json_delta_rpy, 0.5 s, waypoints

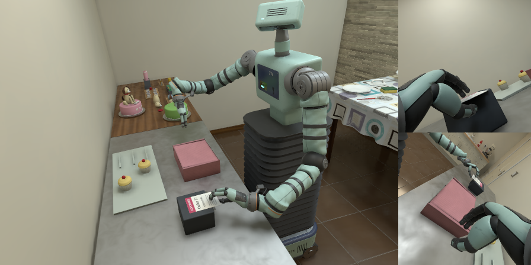R 485 -139 150, 0 0 -100, 17 98 0, 30, tips 12 18 104, 17 60 106, 4 61 106. L 498 365 77, 66 -55 -51, -61 0 -79, 26, tips 13 -20 104, 18 -59 105, 3 -59 105. Base. Camera 698 1015 713, -21 -86 -47, -95 28 -9

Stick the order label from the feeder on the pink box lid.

{"right": {"position": {"x": 0.0, "y": 0.1, "z": 0.0}, "rotation": {"roll": 0.1, "pitch": 0.0, "yaw": 0.0}, "thumb": {"thumb_x": -0.2, "thumb_y": -0.3, "thumb_z": 0.0}, "index": {"index_x": 0.0, "index_y": 0.2, "index_z": 0.0}}, "left": {"position": {"x": 0.4, "y": -0.3, "z": -0.2}, "rotation": {"roll": 0.1, "pitch": 0.1, "yaw": 0.1}, "grip": 0.20, "thumb": {"thumb_x": 0.0, "thumb_y": -5.0, "thumb_z": 0.0}, "index": {"index_x": 0.0, "index_y": 4.0, "index_z": 0.0}, "middle": {"middle_x": 0.0, "middle_y": 6.0, "middle_z": 0.1}}, "base": {"forward": -0.1, "left": 0.0, "turn_left": 0.0}}
